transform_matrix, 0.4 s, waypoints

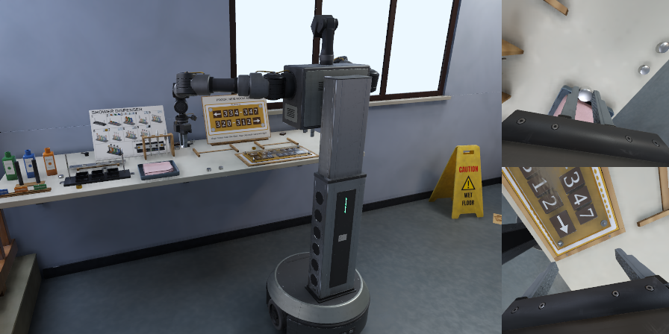R 399 -149 122, 0 0 -100, 97 -23 0, 105. L 458 593 118, 0 1 -100, -96 -27 0, 24. Base. Camera -1359 971 646, 87 -37 -34, -39 -92 -1
right matrix: 0.227 0.974 -0.002 0.399 0.974 -0.227 0.003 -0.149 0.002 -0.002 -1.000 0.122; gripper: 0.105
left matrix: 0.274 -0.962 0.002 0.458 -0.962 -0.274 0.007 0.593 -0.006 -0.004 -1.000 0.118; gripper: 0.024
base: 0.000 0.000 0.000

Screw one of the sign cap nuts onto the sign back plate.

right matrix: 0.226 0.974 -0.001 0.399 0.974 -0.226 0.003 -0.149 0.002 -0.002 -1.000 0.122
left matrix: 0.281 -0.960 -0.001 0.458 -0.960 -0.281 0.005 0.593 -0.006 -0.001 -1.000 0.123; gripper: 0.015
